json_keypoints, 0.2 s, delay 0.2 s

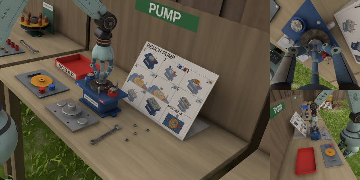R 449 -83 151, 1 0 -100, 36 -93 0, 14, tips 0 -15 146, 13 7 146, -13 7 146. Base. Camera -324 -1022 758, 64 60 -48, 73 -68 12
{"arm": {"points": [448.1, -82.2, 271.4, 442.8, -66.7, 151.3, 454.9, -98.3, 151.4], "thumb": [0.0, -15.1, 146.4], "index": [13.2, 7.4, 146.3], "middle": [-12.5, 7.2, 146.2]}, "base": [0.0, 0.0, 0.000]}

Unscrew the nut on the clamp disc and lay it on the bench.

{"arm": {"points": [448.2, -82.2, 268.8, 457.3, -68.2, 148.8, 440.0, -97.4, 148.9], "thumb": [0.0, -14.4, 146.4], "index": [12.8, 7.3, 146.7], "middle": [-12.4, 7.2, 146.2]}}
